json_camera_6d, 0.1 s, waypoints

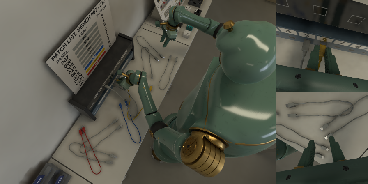R 161 -311 1038, -22 47 86, -29 -87 40, 33. L -117 -70 1037, -60 2 80, 46 -81 37, 14. Base. Camera 998, -2 -41 -91
{"right": {"position": [0.161, -0.311, 1.038], "rotation": [-0.932, 0.163, -0.324, -0.292, -0.868, 0.403], "gripper": 0.033}, "left": {"position": [-0.117, -0.070, 1.037], "rotation": [-0.650, -0.590, -0.478, 0.461, -0.807, 0.368], "gripper": 0.014}, "base": [0.000, 0.000, 0.000]}

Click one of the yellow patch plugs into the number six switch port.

{"right": {"position": [0.160, -0.311, 1.039], "rotation": [-0.932, 0.163, -0.323, -0.292, -0.867, 0.404], "gripper": 0.033}, "left": {"position": [-0.126, -0.075, 1.040], "rotation": [-0.638, -0.591, -0.494, 0.466, -0.807, 0.363], "gripper": 0.000}, "base": [0.000, 0.000, 0.000]}
